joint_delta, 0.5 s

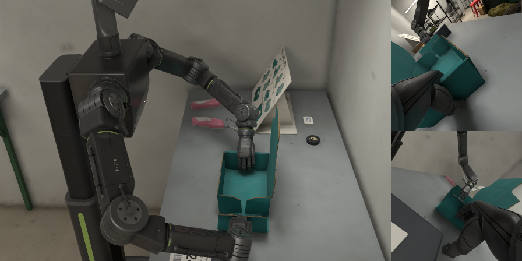R joints 31 60 -56 81 132 -62 -102, 423 -260 45, 2 36 -93, 3 93 36, 63, tips 13 3 104, 18 77 105, 3 80 105, -10 77 102, -23 77 91. L joints 46 44 -73 91 88 -53 -59, 442 128 14, 1 4 -100, 3 100 4, 5, tips 13 -31 103, 17 -48 104, 4 -50 103, -11 -49 101, -23 -54 91. Torso joints 833. Base. Camera 435 -1171 990, -10 84 -53, 99 9 -5

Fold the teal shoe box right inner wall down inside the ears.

R463445547499598479458499t500499500i500500501m500498501r500499500l500500500 L496496498492502502494496t502483493i500506498m500501500r500502499l500500500
